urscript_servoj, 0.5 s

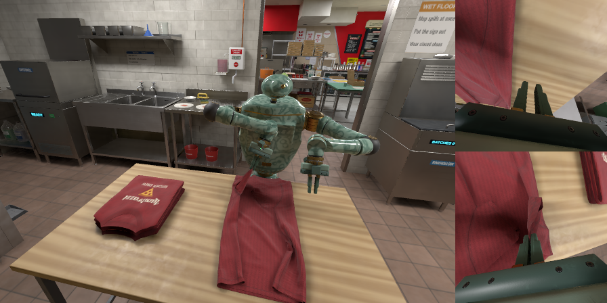R joints 121 14 -103 120 -132 118 60, 428 -72 945, 32 -30 -90, 2 -95 32, 3. L joints 91 50 -78 123 96 -108 -75, 523 206 917, 42 2 -91, -1 100 1, 15. Torso joints 236. Base. Camera 1337 -24 1467, -88 -17 -43, -20 98 2
servoj([2.1188, 0.2360, -1.8041, 2.0949, -2.3058, 2.0510, 1.0513]) # right
rq_move(249) # right
servoj([1.5860, 0.8796, -1.3580, 2.1425, 1.6778, -1.8910, -1.3047]) # left
rq_move(220) # left
set_torso([0.236])
set_base([0.000, 0.000, 0.0000])

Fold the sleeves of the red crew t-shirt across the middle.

servoj([2.0633, -0.1029, -1.8952, 1.8527, -2.3498, 2.0865, 1.0945]) # right
rq_move(253) # right
servoj([1.5848, 0.8805, -1.3571, 2.1425, 1.6765, -1.8890, -1.3066]) # left
